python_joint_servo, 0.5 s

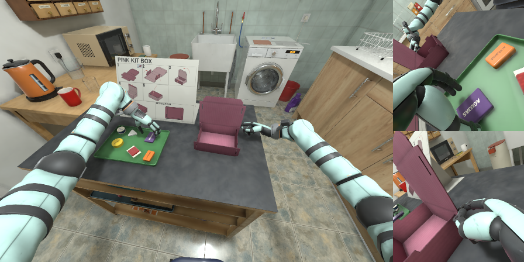R joints 52 48 -27 70 138 -68 31, 612 -173 45, -33 88 -34, 94 29 -16, 0, tips 28 66 79, 24 92 102, 4 33 54. L joints 70 39 -17 53 128 -128 -37, 618 237 39, 0 0 -100, 18 98 0, 59, tips 13 -4 104, 18 -74 105, 3 -76 105. Torso joints 158. Base. Head 2 31. Camera 210 3 471, 70 4 -71, 4 -100 -1
right.servo_j([0.899, 0.837, -0.471, 1.218, 2.403, -1.195, 0.536])
right.gripper.move(0.000)
right.move_thumb(0.028, 0.066, 0.079)
right.move_index(0.024, 0.092, 0.102)
right.move_middle(0.004, 0.033, 0.054)
left.servo_j([1.221, 0.672, -0.305, 0.924, 2.238, -2.229, -0.642])
left.gripper.move(0.059)
left.move_thumb(0.013, -0.004, 0.104)
left.move_index(0.018, -0.074, 0.105)
left.move_middle(0.003, -0.076, 0.105)
torso.move(0.158)
base.move(0.000, 0.000, 0.000)
head.move(0.041, 0.548)

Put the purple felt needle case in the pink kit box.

right.move_thumb(0.028, 0.065, 0.080)
right.move_middle(0.004, 0.033, 0.055)
left.servo_j([1.192, 0.651, -0.296, 0.908, 2.184, -2.191, -0.700])
left.gripper.move(0.056)
left.move_thumb(0.013, -0.005, 0.104)
left.move_index(0.018, -0.073, 0.105)
left.move_middle(0.003, -0.073, 0.105)
